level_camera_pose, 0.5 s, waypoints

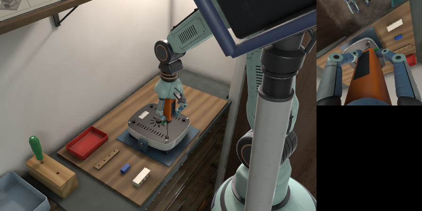R 33 658 803, -1 100 0, -100 -1 8, 38, tips 0 -27 145, 20 12 145, -26 16 145. Base. Camera 892, 0 61 79, 100 0 0
R508664451499600500400499508038t500500500i500500500m500500500 B500500500

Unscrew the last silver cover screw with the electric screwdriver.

R496659448499600500400499508024t500538476i458476461m544473463
